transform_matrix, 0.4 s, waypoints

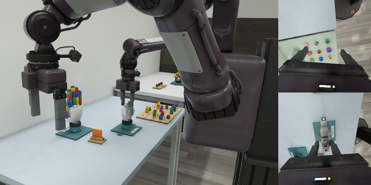R 444 -275 142, 0 0 -100, -99 15 0, 38. L 444 309 270, 0 0 -100, -91 41 0, 110. Base. Camera 98 725 466, 27 -93 -24, -96 -29 5
right matrix: -0.151 -0.989 -0.002 0.444 -0.989 0.151 0.003 -0.275 -0.003 0.002 -1.000 0.142; gripper: 0.038
left matrix: -0.410 -0.912 0.000 0.444 -0.912 0.410 -0.004 0.309 0.003 -0.002 -1.000 0.270; gripper: 0.110
base: 0.000 0.000 0.000

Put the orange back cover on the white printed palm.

right matrix: -0.107 -0.994 -0.001 0.473 -0.994 0.107 0.003 -0.213 -0.003 0.001 -1.000 0.166; gripper: 0.058
left matrix: -0.411 -0.912 0.001 0.444 -0.912 0.411 -0.004 0.310 0.003 -0.002 -1.000 0.270
